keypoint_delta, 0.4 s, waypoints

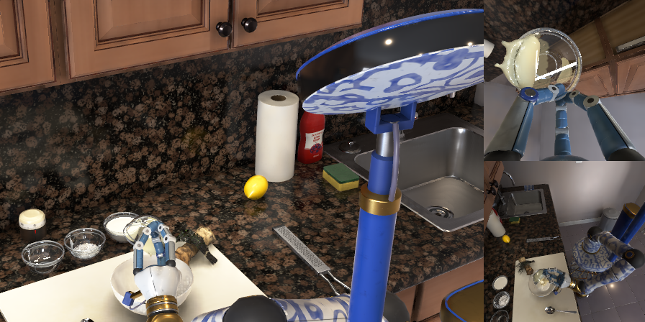R -151 874 1343, -18 -55 82, -25 -78 -58, 4, tips 0 -8 145, -8 8 142, -10 -2 146. Camera 1100, 1 47 88, 100 -3 0

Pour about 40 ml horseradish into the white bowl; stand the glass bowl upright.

R502504500506522515496488493t496513492i485477480m540499471
